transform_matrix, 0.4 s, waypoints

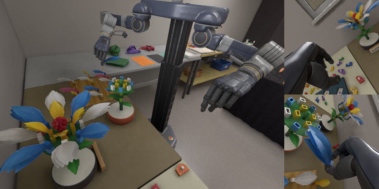R 409 -233 303, 15 -17 -97, 80 60 2, 2, tips 16 36 124, 16 60 125, 7 45 63, -10 43 56, -22 41 51. L 523 378 366, 31 -15 -94, -84 41 -35, 19, tips 15 -23 125, 15 -71 126, 7 -44 74, -10 -40 66, -21 -39 59. Base. Camera 925 376 625, -70 -43 -57, -57 82 9
right matrix: -0.577 0.803 0.152 0.409 0.785 0.596 -0.168 -0.233 -0.225 0.023 -0.974 0.303; gripper: 0.002; thumb: 0.016 0.036 0.124; index: 0.016 0.060 0.125; middle: 0.007 0.045 0.063; ring: -0.010 0.043 0.056; little: -0.022 0.041 0.051
left matrix: -0.436 -0.845 0.311 0.523 -0.900 0.408 -0.151 0.378 0.001 -0.346 -0.938 0.366; gripper: 0.019; thumb: 0.015 -0.023 0.125; index: 0.015 -0.071 0.126; middle: 0.007 -0.044 0.074; ring: -0.010 -0.040 0.066; little: -0.021 -0.039 0.059
base: 0.000 0.000 0.000

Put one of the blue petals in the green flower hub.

right matrix: -0.858 0.474 0.200 0.399 0.468 0.880 -0.079 -0.169 -0.214 0.025 -0.977 0.312; gripper: 0.000; thumb: 0.016 0.043 0.122; index: 0.017 0.052 0.123; little: -0.021 0.041 0.051
left matrix: -0.436 -0.845 0.311 0.523 -0.900 0.408 -0.152 0.378 0.001 -0.346 -0.938 0.366; index: 0.015 -0.070 0.126; middle: 0.007 -0.044 0.075
